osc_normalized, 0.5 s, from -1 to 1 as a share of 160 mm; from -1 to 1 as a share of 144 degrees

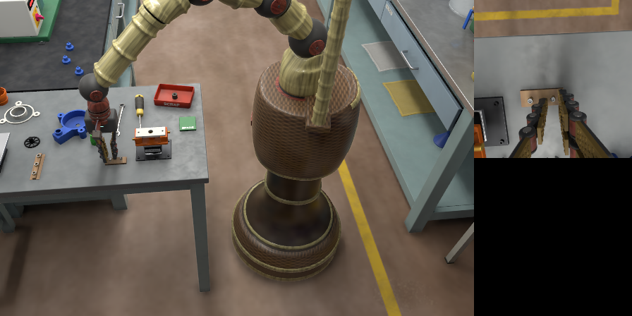R 650 337 882, 3 1 -100, 98 21 3, 17. Base. Camera 140 1290 1974, 6 -67 -74, -99 -11 2

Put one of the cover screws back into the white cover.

[0.005, 0.003, -0.023, 0.002, 0.003, 0.003, 1.00, 0.000, 0.000, 0.000]
